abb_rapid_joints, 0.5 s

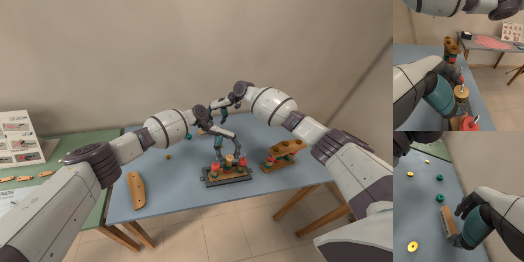R joints 62 45 -48 73 83 -61 -39, 799 -332 918, 0 1 -100, 64 76 0, 50, tips 21 23 153, 34 93 154, 9 93 155. L joints 76 2 -84 63 117 -68 -28, 531 -294 916, -64 0 -77, 0 100 0, 50, tips 21 -23 153, 33 -93 154, 9 -93 155. Torso joints 545. Camera 138 -22 1528, 69 -19 -70, -27 -96 0
T_ROB_R: MoveAbsJ [61.6,45.4,-47.8,73.0,83.3,-61.0,-38.5], vmax, fine, tool0;
T_ROB_R: g_MoveTo 49.7;
T_ROB_R: Set_thumb [20.8,22.8,152.8];
T_ROB_R: Set_index [34.0,92.7,154.5];
T_ROB_R: Set_middle [9.0,93.0,154.6];
T_ROB_L: MoveAbsJ [75.8,1.7,-84.3,62.9,116.5,-68.5,-28.5], vmax, fine, tool0;
T_ROB_L: g_MoveTo 49.9;
T_ROB_L: Set_thumb [21.5,-22.8,152.9];
T_ROB_L: Set_index [33.4,-93.2,154.4];
T_ROB_L: Set_middle [9.5,-93.1,154.5];
Set_torso [545.3];

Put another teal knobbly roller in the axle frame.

T_ROB_R: MoveAbsJ [61.6,45.4,-47.8,73.0,83.2,-61.0,-38.5], vmax, fine, tool0;
T_ROB_R: g_MoveTo 49.9;
T_ROB_R: Set_thumb [20.9,22.5,152.8];
T_ROB_R: Set_index [34.0,92.8,154.5];
T_ROB_R: Set_middle [8.9,93.0,154.5];
T_ROB_L: MoveAbsJ [79.1,4.8,-83.3,69.1,116.6,-67.0,-22.7], vmax, fine, tool0;
T_ROB_L: g_MoveTo 50.3;
T_ROB_L: Set_thumb [21.8,-22.5,152.9];
T_ROB_L: Set_index [33.4,-93.4,154.2];
T_ROB_L: Set_middle [9.4,-92.7,154.6];
